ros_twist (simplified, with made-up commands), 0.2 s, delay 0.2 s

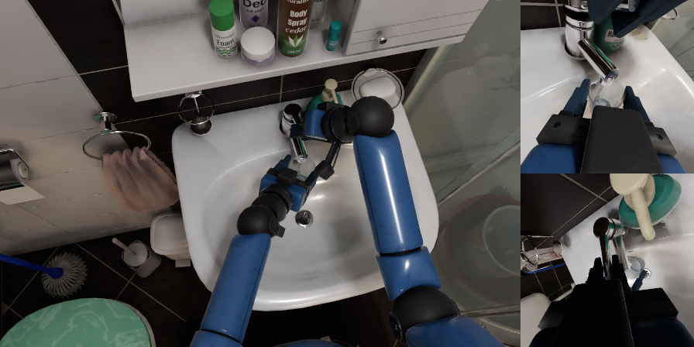R 656 -136 110, 40 34 -85, -17 -88 -43, 18. L 616 -136 9, 62 -59 -52, -63 -77 13, 63. Camera 281 34 916, 35 -8 -93, -21 -98 0

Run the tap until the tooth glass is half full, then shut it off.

right_twist: {linear: {x: 0.000, y: 0.000, z: 0.000}, angular: {x: 0.00, y: 0.00, z: 0.00}}
right_gripper: {position: 0.000}
left_twist: {linear: {x: 0.000, y: 0.000, z: 0.000}, angular: {x: 0.00, y: 0.00, z: 0.00}}
left_gripper: {position: 0.047}
